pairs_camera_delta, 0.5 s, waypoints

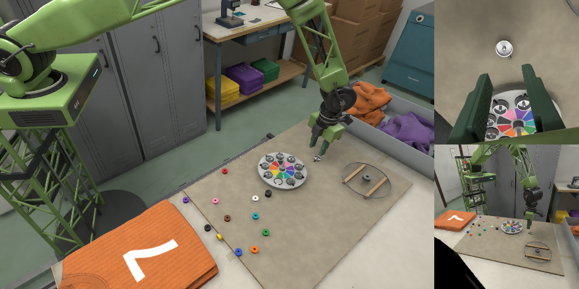R 366 21 956, 0 73 68, 46 61 -65, 38. Base. Camera 741, -1 -73 -68

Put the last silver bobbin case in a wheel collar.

position x=+18 y=+16 z=+26 rotation rx=+0.1 ry=+0.3 rz=-0.3 | base forward=+0 left=+0 turn_left=+0.0
